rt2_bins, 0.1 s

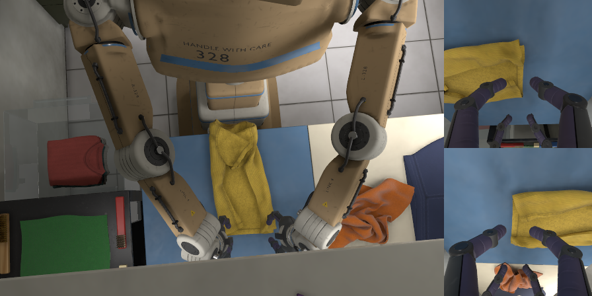R 512 -59 910, -1 29 -96, -100 -2 1, 32, tips 0 -25 146, 0 24 146. L 511 62 913, 0 -29 -96, 100 1 0, 32, tips 0 25 146, 0 -24 147. Base. Camera 395 -70 1972, -12 1 -99, 8 100 0

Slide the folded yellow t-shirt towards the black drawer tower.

0 128 128 128 128 128 128 189 128 128 128 128 128 128 128 128 128 128 128 128 190 128 128 128 128 128 128 128 128 128
